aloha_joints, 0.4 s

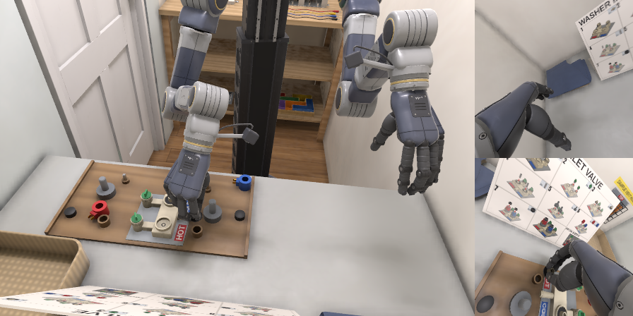R joints 41 26 -46 102 -3 -89 36, 515 -280 101, 1 0 -100, 87 -50 1, 5, tips 15 35 124, 24 54 126, 7 57 125, -10 40 60, -21 39 54. L joints -14 51 -2 89 -7 -103 11, 582 81 256, 1 -2 -100, -100 2 -1, 96, tips 15 12 123, 21 -106 124, 4 -106 125, -13 -107 122, -28 -104 102. Torso joints 602. Base. Camera 965 -286 657, -73 15 -67, 17 99 4
[-0.247, 0.894, -0.038, 1.555, -0.119, -1.799, 0.197, 1.00, 0.015, 0.012, 0.123, 0.021, -0.106, 0.124, 0.004, -0.106, 0.125, -0.013, -0.107, 0.122, -0.028, -0.104, 0.102, 0.715, 0.448, -0.798, 1.787, -0.051, -1.561, 0.628, 0.05, 0.015, 0.035, 0.124, 0.024, 0.054, 0.126, 0.007, 0.057, 0.125, -0.010, 0.040, 0.060, -0.021, 0.039, 0.054, 0.602, 0.000, 0.000, 0.000]

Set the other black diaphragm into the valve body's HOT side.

[-0.247, 0.894, -0.038, 1.554, -0.119, -1.798, 0.197, 1.00, 0.015, 0.012, 0.123, 0.021, -0.106, 0.124, 0.004, -0.106, 0.125, -0.013, -0.107, 0.122, -0.028, -0.104, 0.102, 0.909, 0.358, -0.730, 1.794, 0.012, -1.451, 0.387, 0.00, 0.016, 0.043, 0.122, 0.023, 0.051, 0.124, 0.006, 0.053, 0.124, -0.010, 0.041, 0.058, -0.021, 0.041, 0.053, 0.602, 0.000, 0.000, 0.000]
